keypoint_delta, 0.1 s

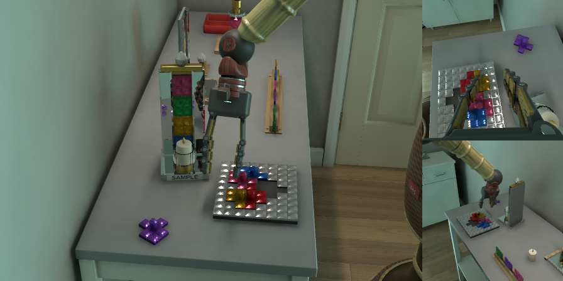R 27 777 1112, -12 86 -50, -97 0 23, 54. Base. Camera 871, 0 54 84, 100 0 0

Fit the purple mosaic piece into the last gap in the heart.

R454501465503498496493498502 B500500500
